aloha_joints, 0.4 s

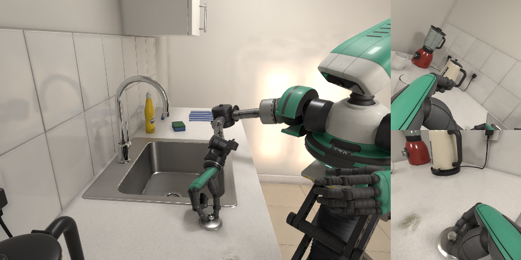R joints 64 68 -63 118 51 -44 85, 552 -159 193, 16 60 -78, 97 -25 2, 8, tips 15 30 124, 16 63 125, 6 44 74, -10 40 65, -21 39 59. L joints 21 18 3 141 50 -65 64, 464 86 394, 26 -93 -25, -96 -21 -20, 96, tips 15 12 123, 21 -106 124, 4 -106 125, -13 -107 122, -28 -104 102. Torso joints 224. Camera 950 245 654, -61 -72 -34, -77 64 1
[0.359, 0.309, 0.048, 2.460, 0.875, -1.134, 1.120, 1.00, 0.015, 0.012, 0.123, 0.021, -0.106, 0.124, 0.004, -0.106, 0.125, -0.013, -0.107, 0.122, -0.028, -0.104, 0.102, 1.124, 1.187, -1.106, 2.060, 0.897, -0.767, 1.484, 0.09, 0.015, 0.030, 0.124, 0.016, 0.063, 0.125, 0.006, 0.044, 0.074, -0.010, 0.040, 0.065, -0.021, 0.039, 0.059, 0.224]

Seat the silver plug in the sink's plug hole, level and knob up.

[0.359, 0.309, 0.048, 2.461, 0.875, -1.134, 1.120, 1.00, 0.015, 0.012, 0.123, 0.021, -0.106, 0.124, 0.004, -0.106, 0.125, -0.013, -0.107, 0.122, -0.028, -0.104, 0.102, 1.136, 1.189, -1.098, 2.064, 0.916, -0.782, 1.476, 0.00, 0.017, 0.047, 0.118, 0.018, 0.048, 0.120, 0.006, 0.044, 0.069, -0.010, 0.040, 0.061, -0.020, 0.039, 0.055, 0.224]
